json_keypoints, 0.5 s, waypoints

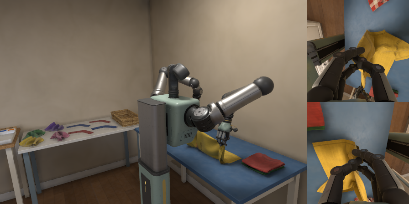R 357 -128 986, -23 0 -97, -97 4 23, 0, tips 0 2 141, 23 -5 141, 0 16 149, -23 -4 142. L 345 176 1079, -32 0 -95, 95 -3 -32, 0, tips 0 -4 140, 23 7 141, 0 -17 150, -23 7 141. Base. Camera -672 -986 1559, 50 84 -21, 86 -51 -5
{"right": {"points": [385.4, -127.2, 1102.8, 367.0, -128.1, 983.8, 347.6, -127.4, 988.4], "thumb": [0.0, 1.6, 140.5], "index": [23.0, -4.5, 140.9], "middle": [0.0, 15.9, 149.1], "ring": [-23.0, -3.6, 141.9]}, "left": {"points": [382.7, 176.0, 1193.1, 354.2, 175.3, 1076.1, 335.3, 175.9, 1082.4], "thumb": [0.0, -3.9, 139.8], "index": [23.0, 7.0, 141.3], "middle": [0.0, -16.8, 149.8], "ring": [-23.0, 6.9, 141.2]}, "base": [0.0, 0.0, 0.000]}

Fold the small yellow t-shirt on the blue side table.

{"right": {"points": [360.1, -126.7, 1044.5, 331.7, -127.1, 927.5, 312.4, -126.2, 933.9], "thumb": [0.0, 14.1, 132.7], "index": [23.0, -4.3, 141.3], "middle": [0.0, -5.5, 140.6], "ring": [-23.0, -4.9, 141.2]}, "left": {"points": [355.5, 177.3, 1130.1, 313.2, 176.8, 1017.3, 295.1, 177.4, 1025.9], "thumb": [0.0, -14.9, 132.7], "index": [23.0, 6.7, 141.3], "middle": [0.0, 8.2, 139.7], "ring": [-23.0, 6.6, 141.2]}}
